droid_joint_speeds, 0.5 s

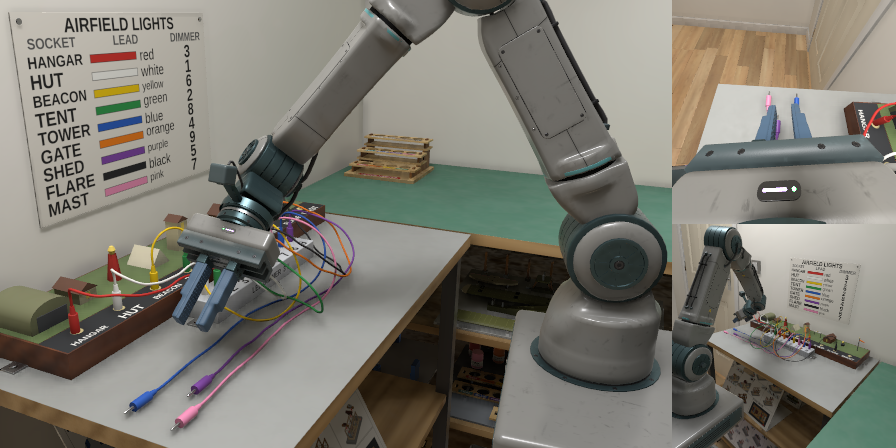R joints -7 24 5 116 73 49 43, 513 266 92, 10 78 -62, 99 -2 13, 21. Torso joints 391. Base. Camera 138 847 426, 31 -90 -31, -94 -33 0

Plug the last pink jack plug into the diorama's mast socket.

[-0.03, 0.10, 0.08, 0.19, 0.31, -0.13, -0.12, 0.81, 0.000, 0.000, 0.000, 0.000]
